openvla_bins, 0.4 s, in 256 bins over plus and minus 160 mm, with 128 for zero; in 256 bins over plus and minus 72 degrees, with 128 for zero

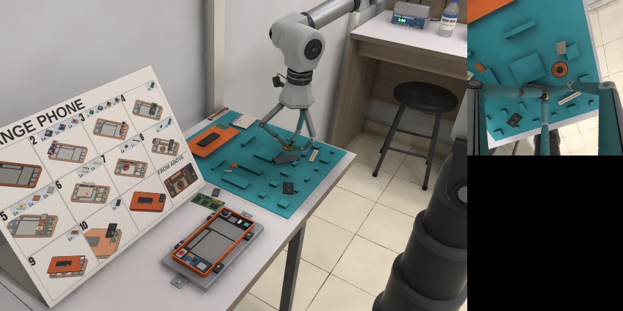R 148 -9 1089, -2 83 56, 100 -1 6, 13, tips 0 -13 167, 11 7 167, -12 6 167. Base. Camera 626, 3 -83 -56

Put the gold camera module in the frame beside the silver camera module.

89 163 72 129 118 122 0 128 128 128 128 128 128 128 128 128 128 128 128
